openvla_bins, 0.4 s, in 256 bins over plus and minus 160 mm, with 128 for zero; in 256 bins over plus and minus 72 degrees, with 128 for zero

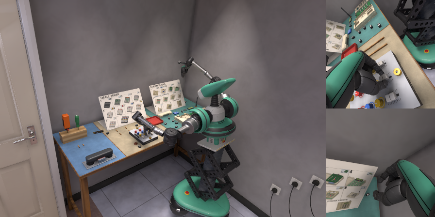R 205 -344 2303, -10 88 46, -20 -47 86, 11, tips 15 29 125, 15 65 126, 6 43 74, -10 40 66, -22 39 59. L -129 208 1795, -8 89 45, -72 26 -65, 2, tips 16 -34 124, 17 -59 125, 7 -45 63, -10 -43 56, -22 -42 51. Base. Camera 1065, 8 -89 -45

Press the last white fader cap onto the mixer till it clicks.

128 128 128 128 128 128 30 128 128 128 128 128 128 128 128 128 128 128 128 128 128 128 128 130 129 128 128 128 0 128 128 128 128 128 128 128 128 128 128 128 128 128 128 128 128 128 128
